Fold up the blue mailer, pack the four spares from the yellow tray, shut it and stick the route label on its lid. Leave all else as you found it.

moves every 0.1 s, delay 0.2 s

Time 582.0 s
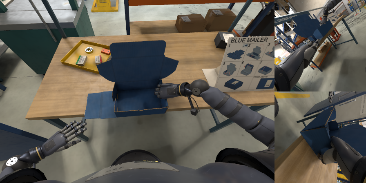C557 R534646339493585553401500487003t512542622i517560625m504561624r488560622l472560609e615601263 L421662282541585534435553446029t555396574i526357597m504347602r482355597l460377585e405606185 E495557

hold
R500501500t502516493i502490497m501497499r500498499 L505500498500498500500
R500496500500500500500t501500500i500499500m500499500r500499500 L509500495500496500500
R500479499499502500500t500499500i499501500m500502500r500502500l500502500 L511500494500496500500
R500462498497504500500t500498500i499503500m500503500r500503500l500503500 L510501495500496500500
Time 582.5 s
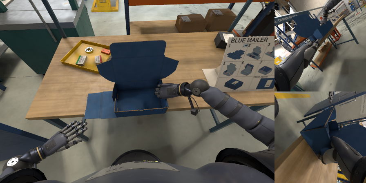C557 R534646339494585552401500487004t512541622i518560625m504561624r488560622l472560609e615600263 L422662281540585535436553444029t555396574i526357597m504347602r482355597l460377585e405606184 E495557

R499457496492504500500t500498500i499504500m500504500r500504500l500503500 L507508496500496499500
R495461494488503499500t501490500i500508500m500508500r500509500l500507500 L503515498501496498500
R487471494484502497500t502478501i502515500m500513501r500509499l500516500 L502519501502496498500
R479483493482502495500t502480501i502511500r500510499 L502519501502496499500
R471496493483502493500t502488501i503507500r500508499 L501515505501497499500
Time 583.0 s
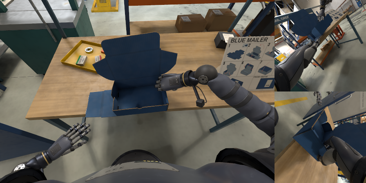C557 R532627337498591540400500493019t513533623i517567625m504568624r488568622l473567609e616596269 L426666280538584539442555440029t555396574i526357597m504347602r482355597l460377585e412607181 E495557

R467507491484502491500i503502500 L500510508501498499500
R475522490485502489500 L499508510501498499500
R486534489487501489500 L499507510
R495539489490500491500 L500504512500499500500
R500538491493500493500 L500501514
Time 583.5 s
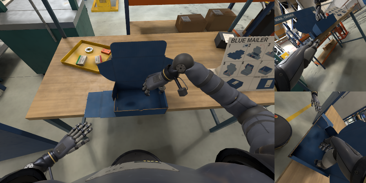C557 R520632331514598510401515495045t515517624i521577625m504576625r488577621l473580609e601601287 L426673283538582543446557439029t555396574i526357597m504347602r482355597l460377585e417612184 E495557

R501532495 L499500514
R500523498499500499500 L499497514
R500512499 L499484513500503500500
R502508499 L499470512500506500500
L500464512499509501500
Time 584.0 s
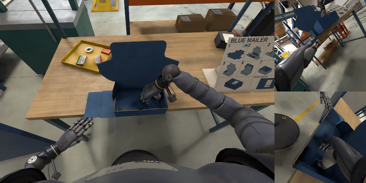C557 R519647328522598502403522493042t515517624i521574624m504575625r488577621l473580609e595605287 L426673291538582543446557439029t555396574i526357597m504347602r482355597l460377585e415615190 E495557

Ri500504502m500504501 L501463512498511503500e466487509
Ri500505502 L503462513497512505500m500499498e460485514
Ri500506502m500505501 L505462514496514506500
Ri501507501 L509465516495515506500m500497496
Ri501508501m500504501 L511469517496516506500m500497497
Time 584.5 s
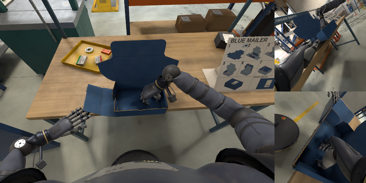C557 R519647328521598502402521493042t515517624i520573625m504575625r488577621l473580609e595606287 L427653297540586532431551448028t555396574i526357597m504349605r482355597l460377585e400610195 E495557

Ri501509501m500504501 L513473518497517505500
L515475519497517505500m500498498
Ri501510501 L517477520497516507500m500497497
L520478520497515508500m500497496
Ri501511501 L524479521497514510500
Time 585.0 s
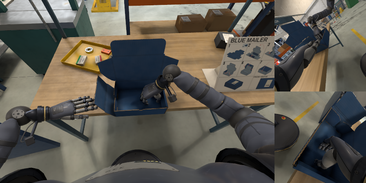C557 R519647328521598502402521493043t515517624i521574625m504577625r488577621l473580609e595606287 L433638305537592513413539470028t555396574i526357597m505348603r482355597l460377585e382604215 E495557

L524480520498512510500
Ri501511501 L515487513499507507500
Ri501512501 L506496505m499499499
Ri501512502m499503502 L501500501
hold
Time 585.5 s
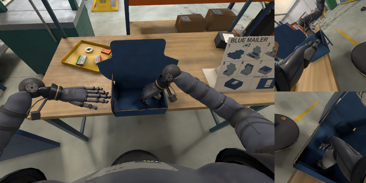C557 R519647328521598502402521493044t515517624i521575625m504577625r488577621l473580609e595605287 L442629313523597503404524487030t555396574i526357597m505345600r482355597l460377585e378603240 E495557

Ri501513501 Lm499500500
Lm500500501
Ri502514500 L500500502
L500501503m500501501
Ri502514501 Lm500500499
Ri501514501m499502501 Lm500500499
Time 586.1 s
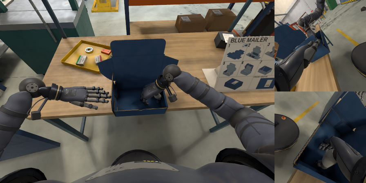C557 R519646328521598502402521493044t515517624i521575625m504577625r488577621l473580609e595605287 L442629313524597504404524487030t555396574i526357597m504345601r482355597l460377585e378603241 E495557

L500500501m499500500
Lm500500501
Ri500511500
Ri500510500m500501500 Lt503501500i500501501
Lt518516510i499508509m500506505r501502502
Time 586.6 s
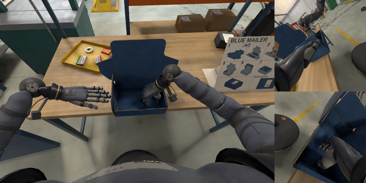C557 R519646328520598502402520493046t515517624i522579626m503578626r488577621l473580609e595605287 L442629313524597504404524487029t555396574i526357597m504346602r482355597l460377585e378603241 E495557

Rm501501500 Lt522544528i497518517m500515513r502510510l502503503
Ri500509501 Lt504573543i496527521m500527517r503519517l505505507
Lt462590542i496526517m500533516r504530520l508511512
Ri499508501 Lt446574524m500524509r503523512l509513512
Lt452545507i499511506m500517505r502518508
